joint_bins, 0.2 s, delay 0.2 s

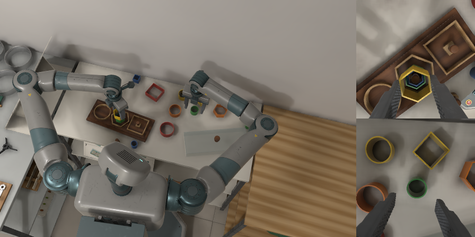R joints 81 42 -81 107 -96 94 -104, 586 -215 72, 0 0 -100, -21 -98 0, 71. L joints 92 38 -94 123 91 -87 42, 494 144 95, 0 0 -100, -69 -73 0, 51. Torso joints 643. Base. Camera -227 -184 1633, 43 2 -90, 14 -99 4

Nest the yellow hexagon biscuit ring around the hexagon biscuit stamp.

126 138 129 116 126 126 118 142 128 128 128 128 128 128 128 95 128 128 128 128
